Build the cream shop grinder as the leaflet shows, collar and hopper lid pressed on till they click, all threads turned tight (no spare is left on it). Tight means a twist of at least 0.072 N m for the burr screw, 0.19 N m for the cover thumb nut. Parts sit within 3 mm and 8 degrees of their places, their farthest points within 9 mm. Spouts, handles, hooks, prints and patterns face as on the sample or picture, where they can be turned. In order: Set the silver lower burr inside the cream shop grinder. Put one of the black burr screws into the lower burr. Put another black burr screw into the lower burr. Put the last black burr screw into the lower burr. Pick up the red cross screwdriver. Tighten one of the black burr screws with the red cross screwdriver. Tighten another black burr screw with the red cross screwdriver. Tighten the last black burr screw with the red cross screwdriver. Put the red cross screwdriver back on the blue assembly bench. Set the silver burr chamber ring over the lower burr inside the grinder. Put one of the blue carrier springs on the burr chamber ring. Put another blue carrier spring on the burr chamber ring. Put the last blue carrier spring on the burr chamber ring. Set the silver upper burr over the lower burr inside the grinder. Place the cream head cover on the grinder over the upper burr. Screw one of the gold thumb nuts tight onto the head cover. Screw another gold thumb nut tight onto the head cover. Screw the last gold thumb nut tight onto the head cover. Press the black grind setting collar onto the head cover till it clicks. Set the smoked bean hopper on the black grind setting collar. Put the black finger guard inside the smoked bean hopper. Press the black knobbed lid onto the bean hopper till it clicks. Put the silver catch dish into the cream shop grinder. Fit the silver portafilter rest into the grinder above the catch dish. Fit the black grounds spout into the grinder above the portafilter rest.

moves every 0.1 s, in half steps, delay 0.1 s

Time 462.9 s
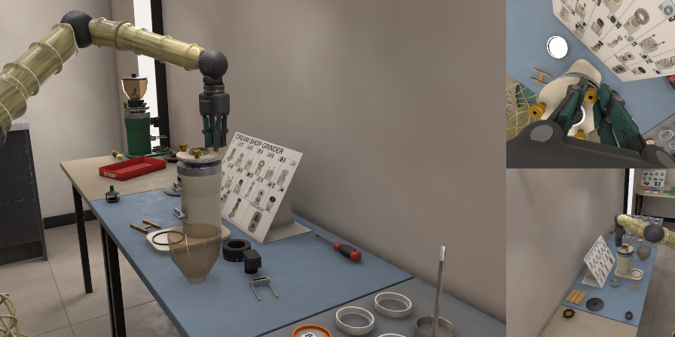C516 R468574590500600501582501443021e358490631

R499498499499554501500e501526514
R499500499499562501500
R499500499499564499500
R499500499499564499500e499532516
R499500499500562500500
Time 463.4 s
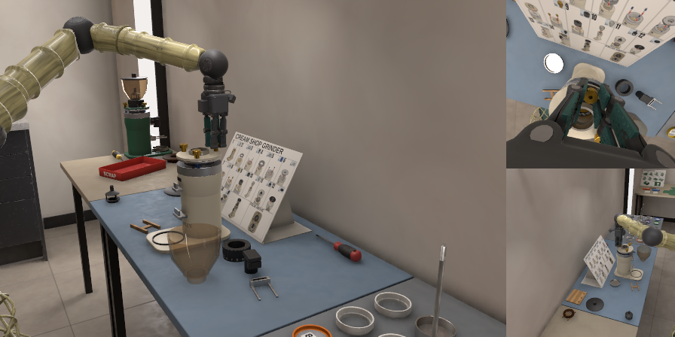C516 R468574590499600501553501415021e358495633

R499500499500550500500
R499500499500534500500
R499500499500520500500
hold
hold
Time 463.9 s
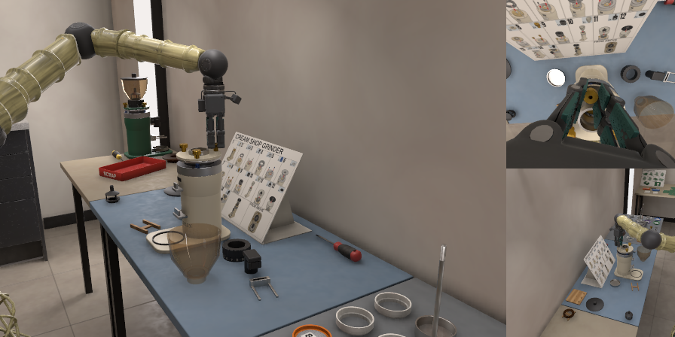C516 R468574590500600501514501401021e358499635

R499500499500508500500e500512506
R499500499500516500500
R499500499499526501500
R499500499499532501500
R499500499500530500500
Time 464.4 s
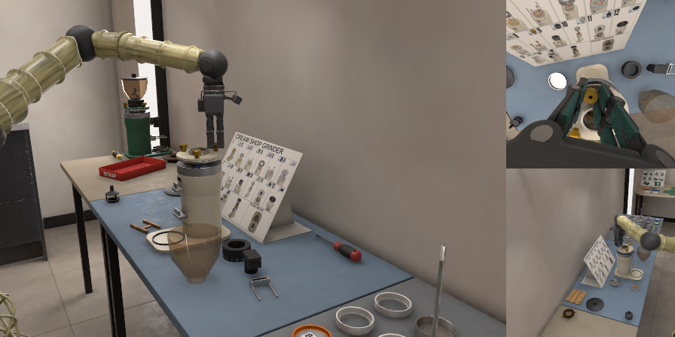C516 R468574590500600501503501400022e358501636

R500500497500522500500
hold
R499500499499504499500
hold
hold
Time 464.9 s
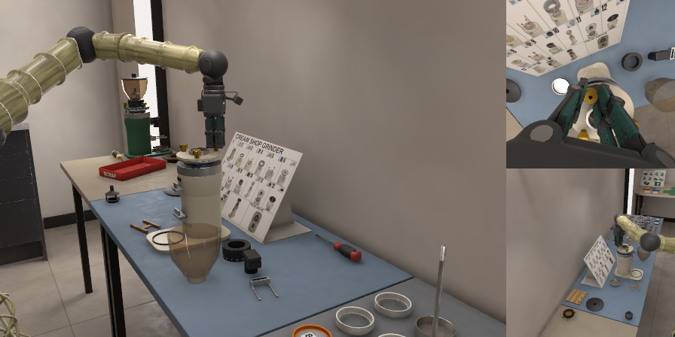C516 R468574590500600501487501401021e358502637

R499500499500500500510
hold
hold
hold
R500498500500492500500
